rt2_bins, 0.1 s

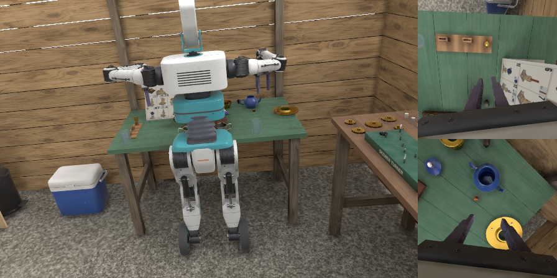R 540 -431 898, 0 0 -100, 50 -86 0, 76. L 489 380 893, 0 -1 -100, 98 19 0, 24. Base. Camera -1606 -114 1619, 89 4 -45, 0 -100 -10

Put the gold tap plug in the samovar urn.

0 128 128 128 128 128 128 103 127 148 120 128 129 119 208 128 128 128
